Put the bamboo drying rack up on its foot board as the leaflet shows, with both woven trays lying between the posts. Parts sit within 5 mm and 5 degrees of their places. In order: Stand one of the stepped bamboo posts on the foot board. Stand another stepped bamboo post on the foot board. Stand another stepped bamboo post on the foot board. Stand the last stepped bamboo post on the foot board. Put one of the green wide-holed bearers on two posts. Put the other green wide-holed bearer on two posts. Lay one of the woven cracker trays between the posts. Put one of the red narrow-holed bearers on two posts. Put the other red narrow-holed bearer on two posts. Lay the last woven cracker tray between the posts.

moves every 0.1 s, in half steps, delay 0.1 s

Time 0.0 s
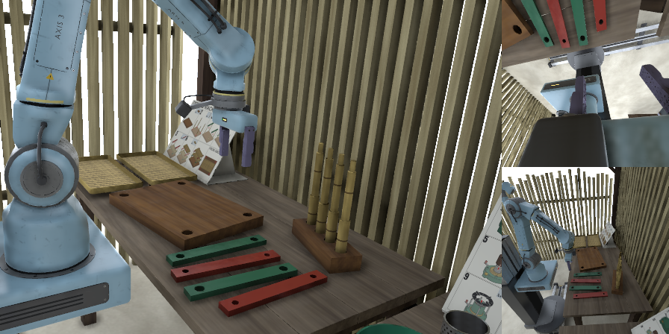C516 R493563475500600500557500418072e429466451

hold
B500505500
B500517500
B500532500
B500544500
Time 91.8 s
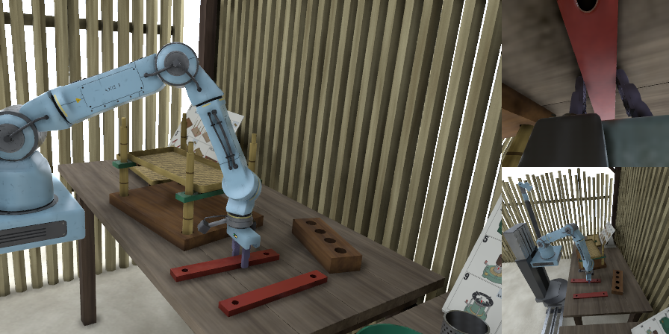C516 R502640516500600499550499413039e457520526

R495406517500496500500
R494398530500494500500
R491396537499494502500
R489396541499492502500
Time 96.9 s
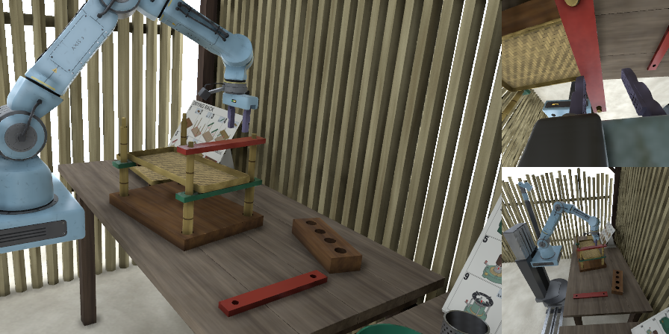C516 R494564559500600500569500427048e420484540

R552512407499498502500
R551518404
R549526408498498499500
R548540412e545528475
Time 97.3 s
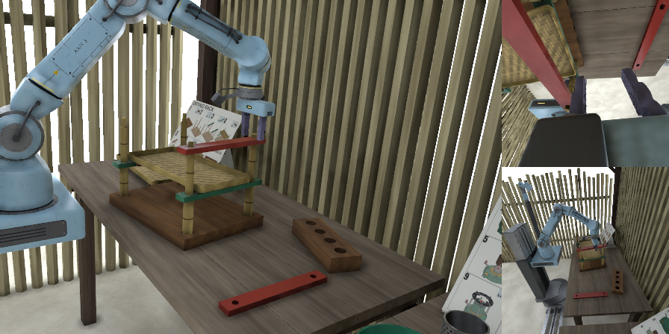C516 R505568538499600499570500428048e429488532

R544554421
R540568426501498498500
R535578432
R533584438
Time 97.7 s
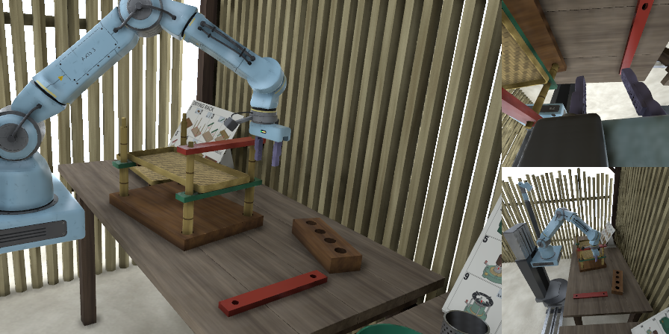C516 R514582522500600499571500429048e440496527

R532584444
R530584443498498499500
R530586443
R532586444
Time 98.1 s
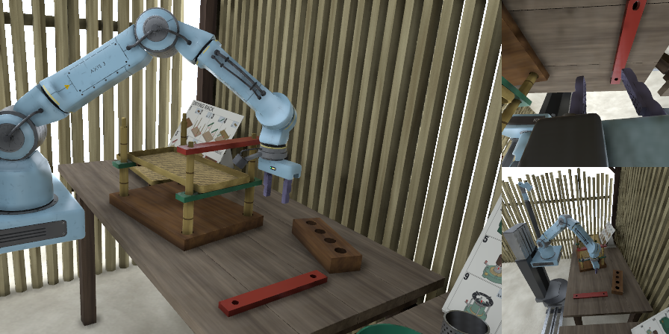C516 R521604508500600499571499430048e451508520

R531586441501500498500
R529586441501498498500
R529584445
R528580449
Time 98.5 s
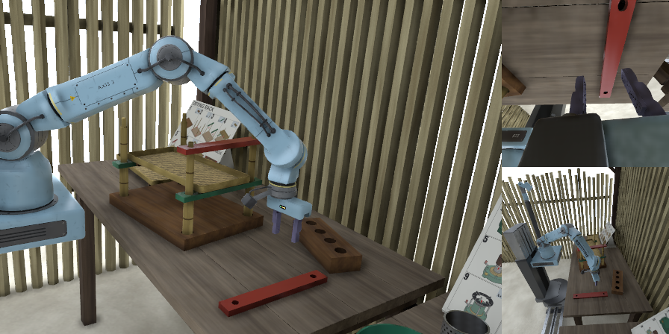C516 R527620497500600499572499431048e460524511

R522564457
R516542472
R508520486500498500500
R502506496
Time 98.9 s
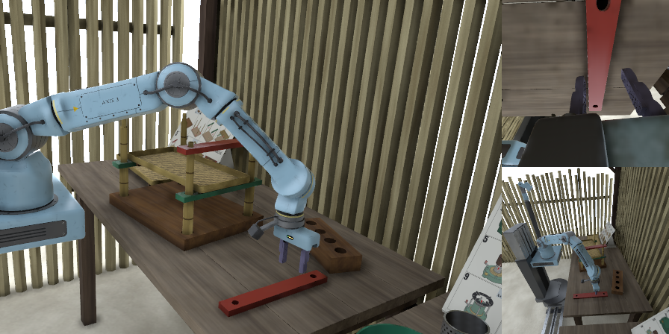C516 R531630490500600499573500431048e464534506

hold
hold
hold
R500514500498506499500
R498532499499514497500
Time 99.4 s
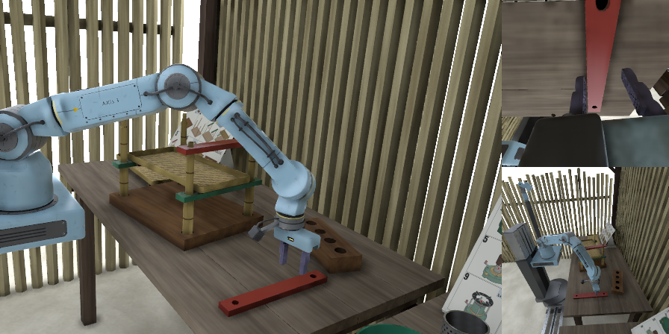C516 R530631490500600499572499430048e465534507

R497546501501518498500
R498550499500520500500e510536506
R500546500500518500500e510536513
R502530501500512500500e506524507
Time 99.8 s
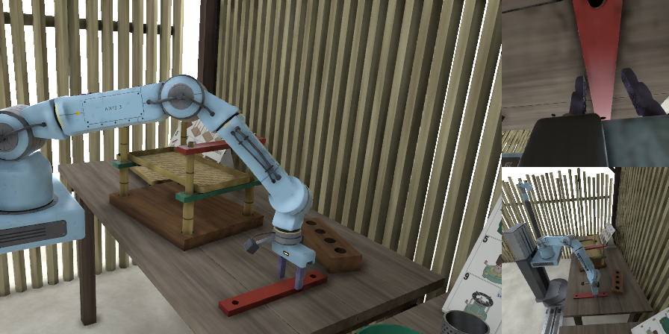C516 R530642490501600499560499420048e467541508

R500514500500506500500
hold
hold
R500500500500500500460
R500500500500500500460
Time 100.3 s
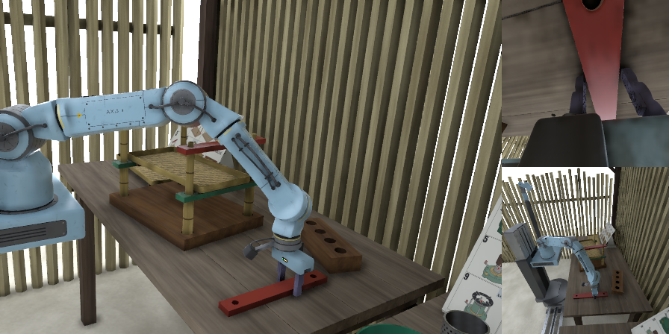C516 R530644490501600499559499419048e467543508

R500500500500500500460
R499500502500500500460
hold
R500500500
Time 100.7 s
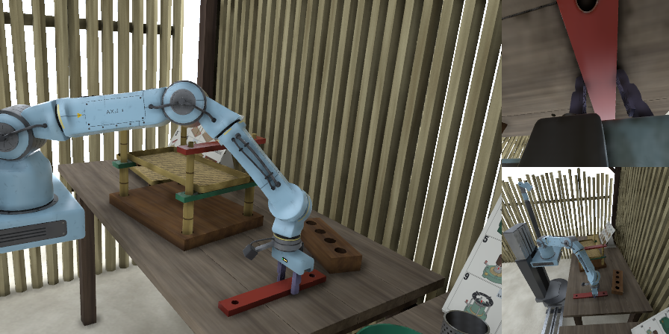C516 R530644490501600499559499419039e467543508

hold
hold
R500478500
R497454501
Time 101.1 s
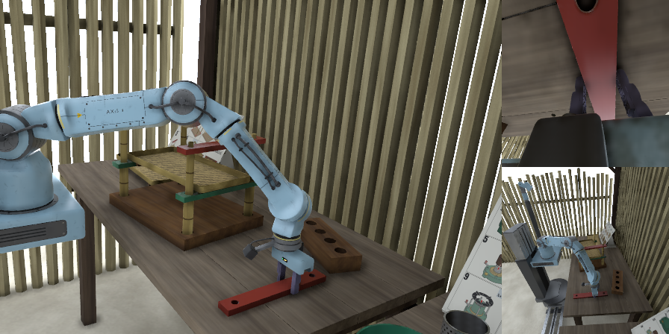C516 R530642490500600499559499419039e467541508

R491428511
R484412524
R473404539500498500500
R462408549
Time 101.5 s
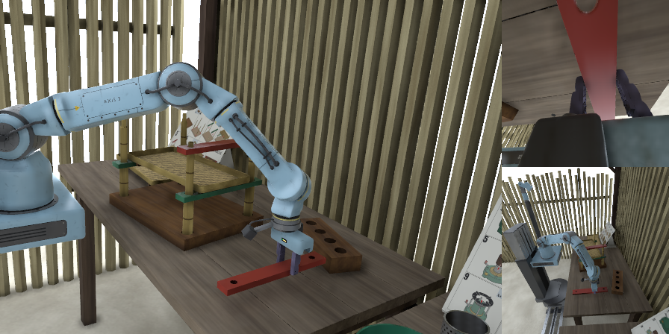C516 R528627493501600499559498419039e461526512

R461412553
R461412553499498502500
R460412555
R460412555500496500500e447434539
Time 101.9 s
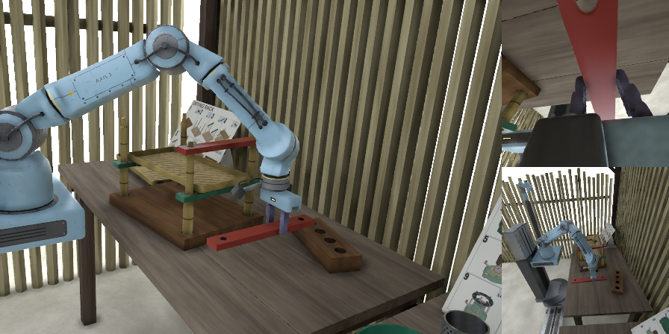C516 R518605506501600499560498420039e451508520

R460412555
R462410555
R460412555499498502500
R459416557
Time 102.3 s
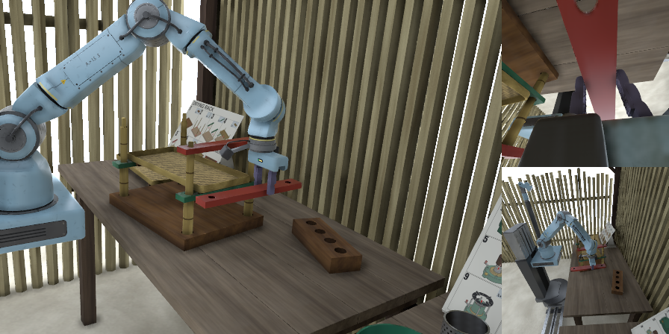C516 R511588517502600499561498421039e438494527

R456422564501498503500
R452426569
R445438575500496500500
R441450579
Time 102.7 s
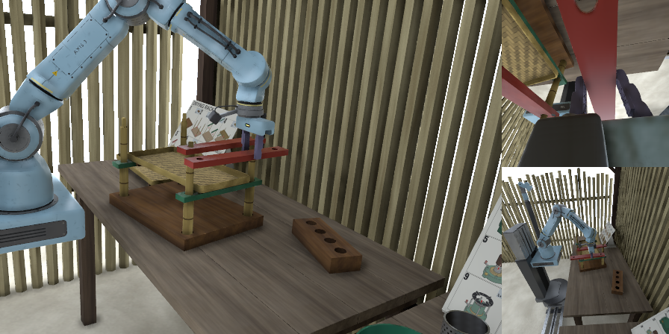C516 R499570533501600499563499422039e424484531

R438466585
R438478585499498502500
R437488589
R434494590500498500500
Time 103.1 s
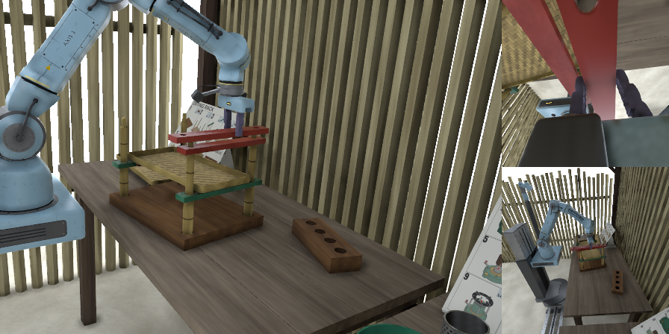C516 R485564552501600499563499423039e412479536

R434498590500498500500
R434500590500496500500e459494531
R437500589
R436500590
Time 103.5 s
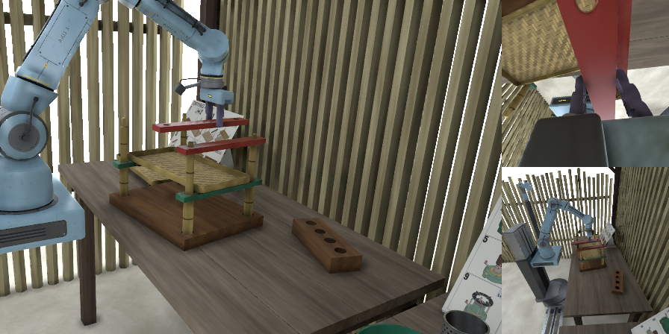C516 R471564572502600499565498424039e403477542

R435500588499498502500
R435500588
R434498590500498500500
R435498588
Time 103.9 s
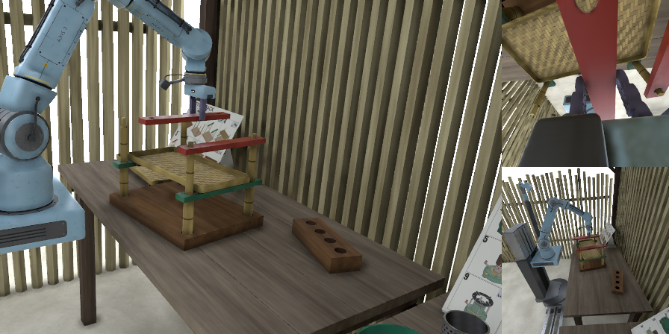C516 R457564591501600499566498425039e397477548

R434500590502498501500
R436502590
R435500588500496500500
R434498590
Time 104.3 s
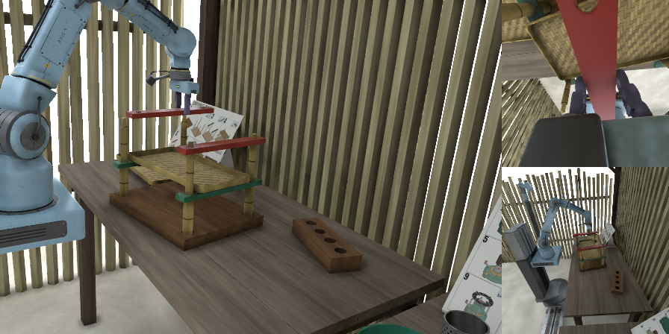C516 R445564609501600500566499425039e392480556

R435500588
R443504580e476522546
R459516557499498502500
R476526531
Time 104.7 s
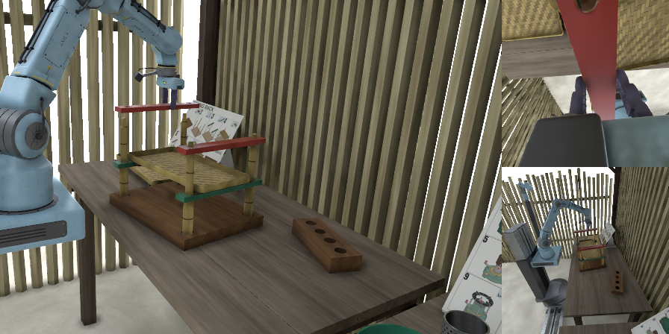C516 R432565627501600499568499426039e387484565

R494518510
R497506501
hold
hold
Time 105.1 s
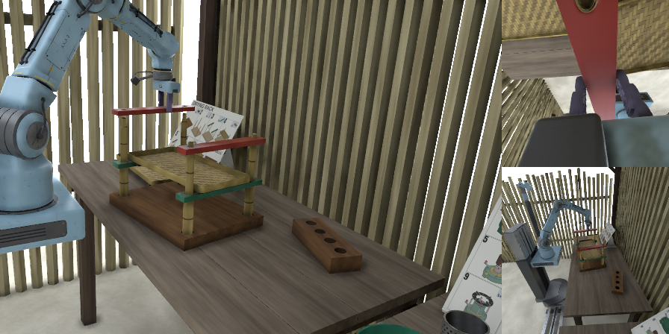C516 R430568629501600499568499427039e387485567

hold
R502502501
R502508501501500498500
R500516500
R500522500
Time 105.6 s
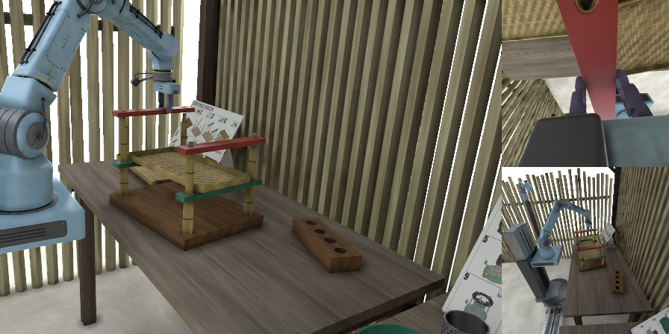C516 R430571629502600500568499427039e388486567

R500526500
R500526500
R500524500
R500524500
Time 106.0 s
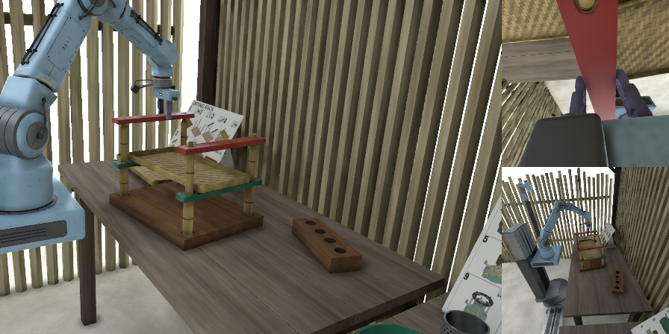C516 R430576630502600500568499427039e388487569

R500516500
hold
hold
R500500500500500500510
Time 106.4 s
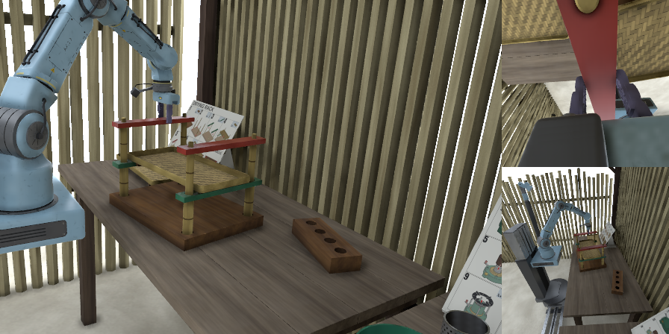C516 R430578630502600500568499427039e389488570

R500500500500500500509
hold
hold
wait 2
R497480503
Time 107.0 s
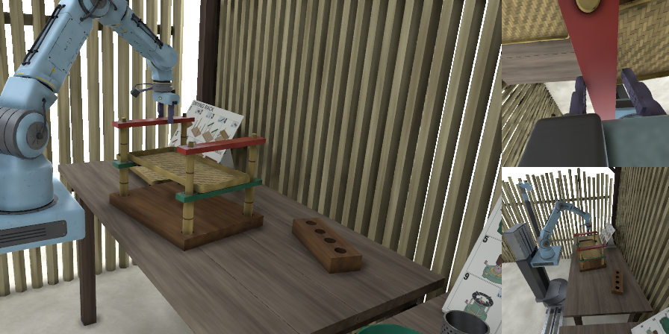C516 R430578630502600500568499427048e389488570

R492458508500498500496
R486440518500492500500
R476436531500484500487
R459462550500474500500
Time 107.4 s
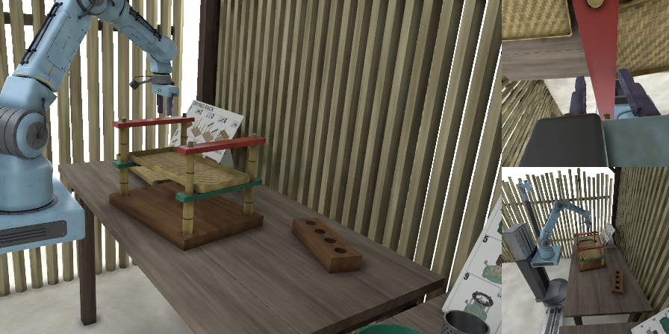C516 R428568632502600500571499430042e387486568

R450494563500466500489
R448516567500462500500
R450522563500462500495
R452532558500462500500
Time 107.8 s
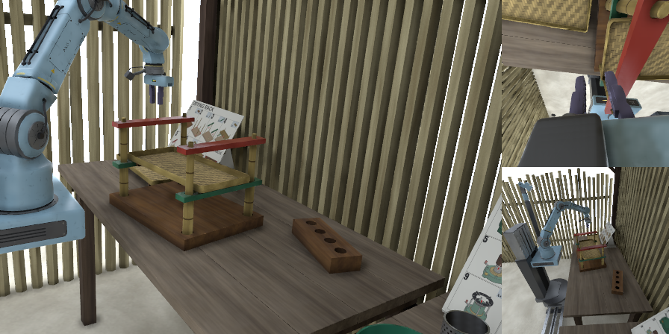C516 R417567646502600500587499450025e385492575

R461544553500462500500
R465558546501462503500
R468566541502464501500
R472572536502462501500
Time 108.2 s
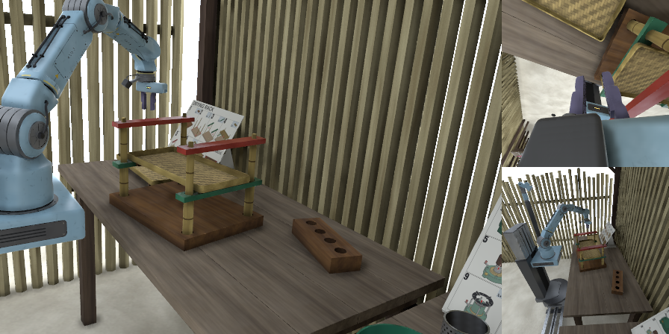C516 R409577657501600500597499477023e385500584

R470576535500462500500
R475578535500464500500
R473578534500462500500
R473578534500462500500
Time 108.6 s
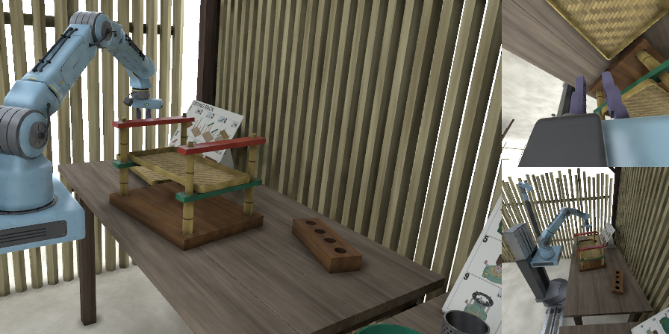C516 R402594665501600500600499506023e386512593

R473578534502462501500
R473576534502464501500
R475576533500464500500
R473576534500464500500
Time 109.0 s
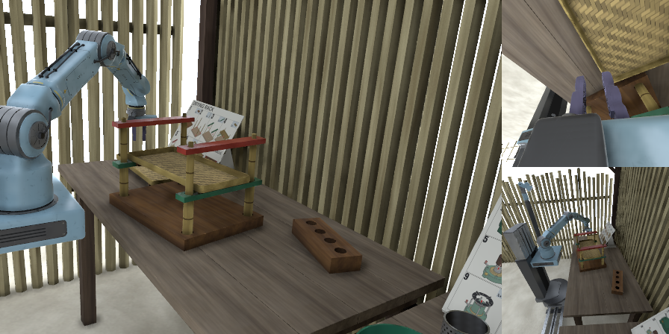C516 R396611672501600500594499534023e386526600

R476572531502466501500
R481556525502472501500
R486538518500480500500
R492520510
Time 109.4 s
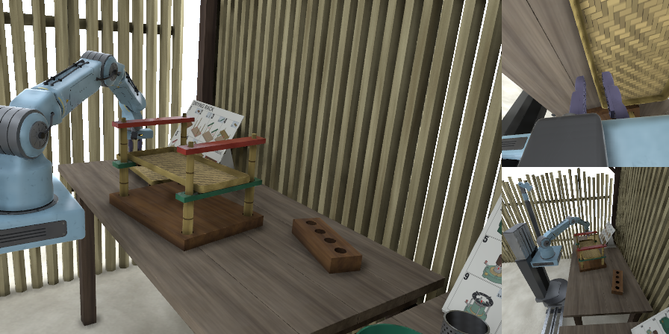C516 R392625678500600500583500556023e385539605

hold
hold
R500516500503500499500
R502534501
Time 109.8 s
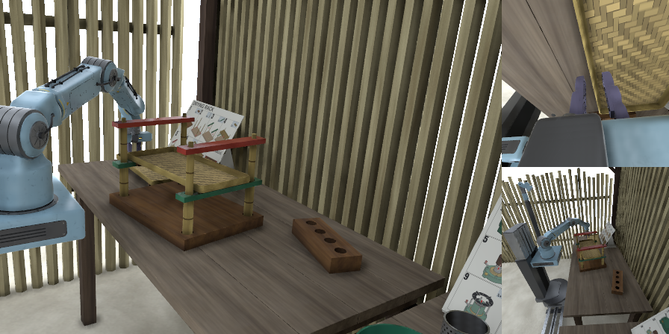C516 R391627679501600500582499557023e384541606

R502546501
R502546501
R501542498
R500530500
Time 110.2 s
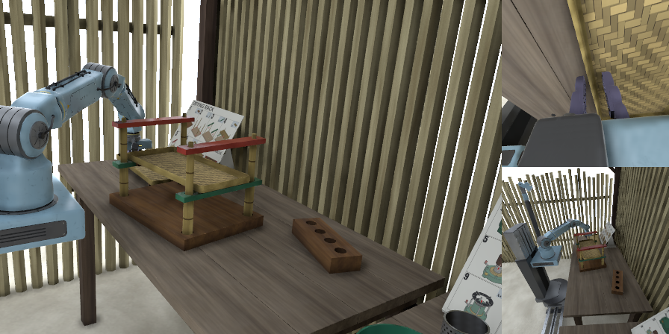C516 R391637679501600501582499558023e385547607

R500514500
hold
hold
R500500500500500500477
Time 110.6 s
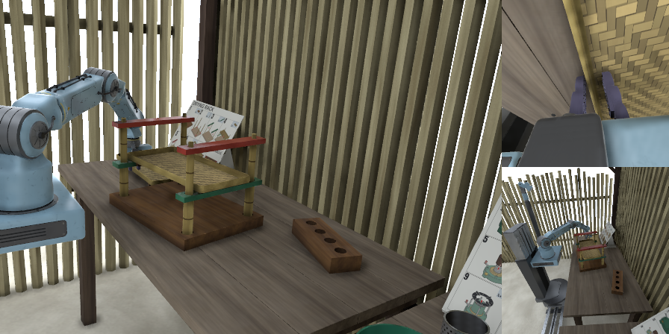C516 R391640679501600501582499558023e385548607

hold
hold
hold
hold
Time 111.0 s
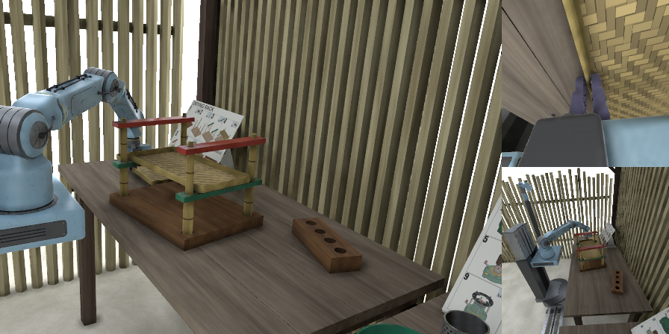C516 R391640679501600501582499558005e385548607

hold
hold
hold
R500480500
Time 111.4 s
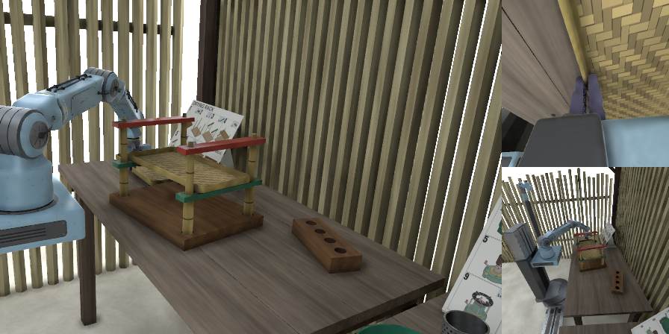C516 R391640679501600501582499558004e385548607

R500458500
R501426503
R499406502501498498500
R500394500
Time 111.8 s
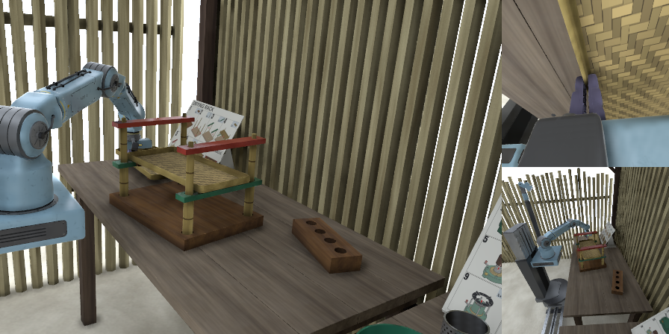C516 R391629679500600500582500558004e385539605

R502392501501498498500
R502392501
R499392502501496498500
R499390502
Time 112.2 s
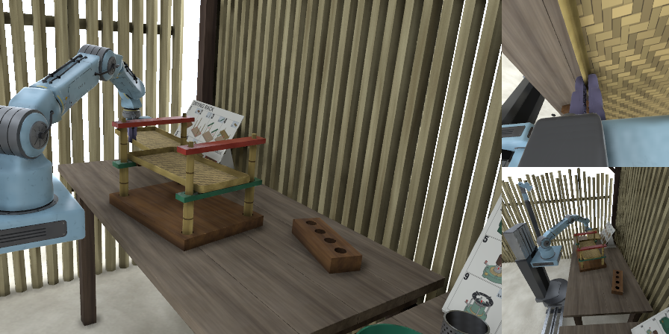C516 R391606679501600500581499559004e384527601

R500394500
R499394502500498500500
R501392498502496501500
R507398488503496499500
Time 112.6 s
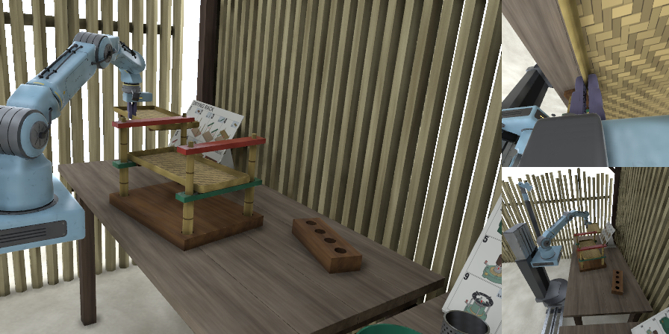C516 R391582679500600500580500560004e382520598

R517402470501496498500
R527424446
R536450424500498500500
R542472409501498498500e514404419
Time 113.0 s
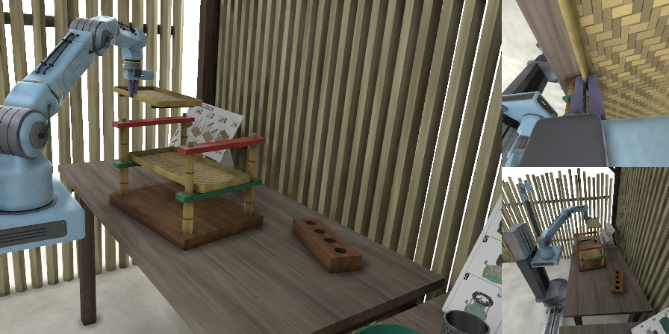C516 R395564671500600500578500562004e385504587

R545488404501498498500e510414420
R543496403501498498500
R546496405501498498500
R544496406501496498500
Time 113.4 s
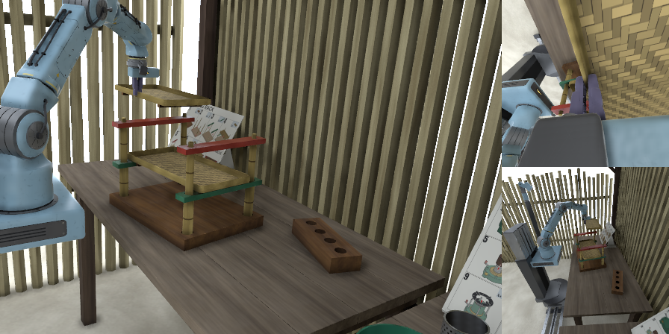C516 R405562649500600500577500564004e388487570

R544498406
R545498404501498498500
R545498404
R545496404500498500500
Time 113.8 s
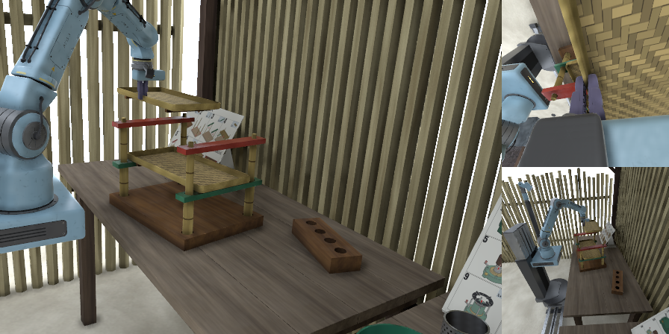C516 R414561628500600501575499566004e390478554

R545496404500498500500
R545498404501498498500
R545498404501498498500
R545498404501498498500
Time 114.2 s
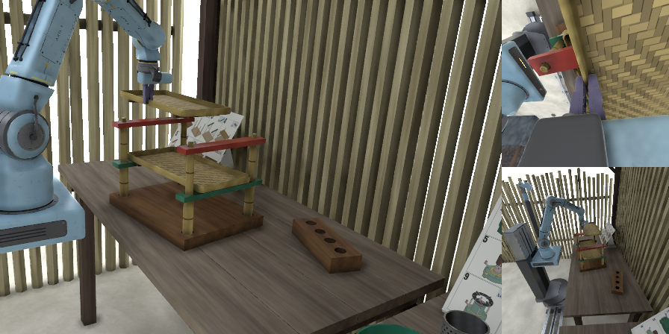C516 R424561607499600501574500567004e389472540

R546498406501498498500
R544496406501498498500
R545498404
R542506409499498497500
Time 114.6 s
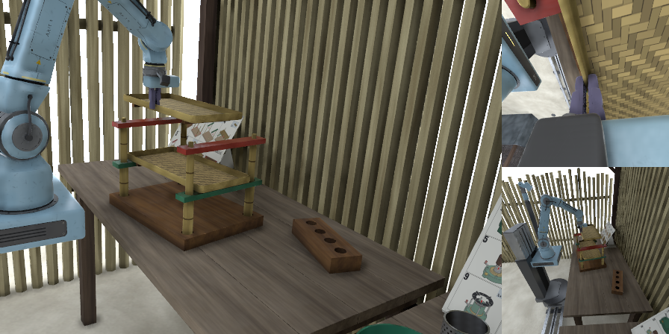C516 R435561583500600501573500568004e388469529

R537514422
R521526455500498500500
R509532484
R503522499
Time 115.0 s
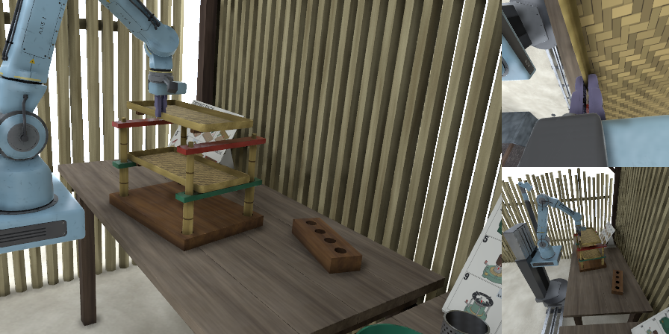C516 R440566572499600500572500570004e390469527

hold
hold
R499498502
hold
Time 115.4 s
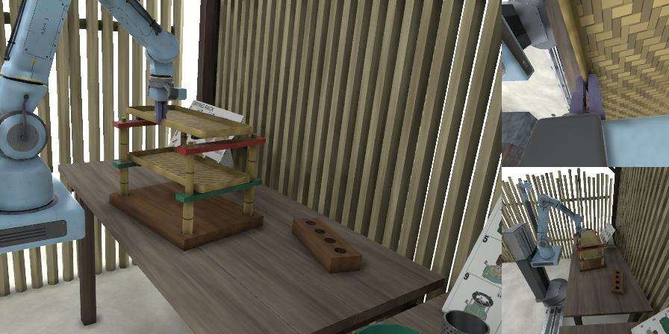C516 R440568572499600500572500569004e390469528

R500498500503500497500
hold
hold
R500502500
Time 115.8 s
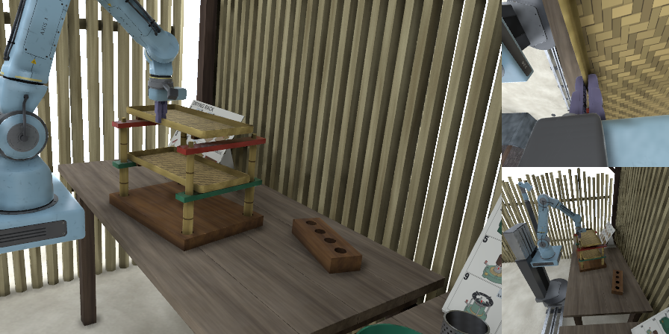C516 R440568572500600501572499569004e390469527

R500506500
R500510500
R502512501
R502512501
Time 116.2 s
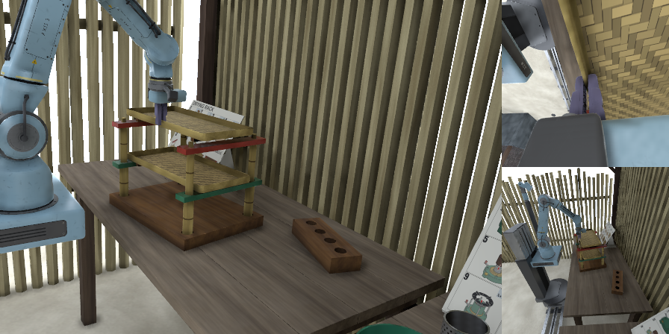C516 R440570572500600501572499569004e391469528

R500512500
R498514499
R500514500499500497500
R500510500
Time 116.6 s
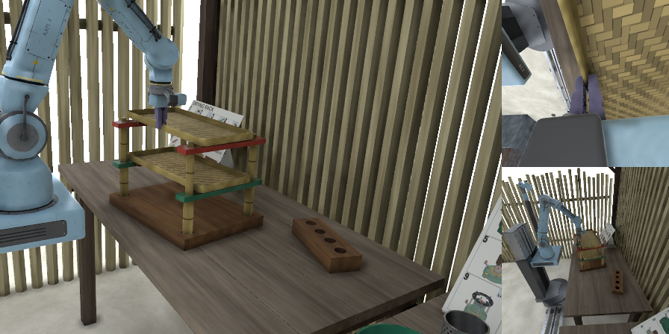C516 R440573572501600501572499569005e392470529

hold
hold
hold
R500504500502500501516
hold
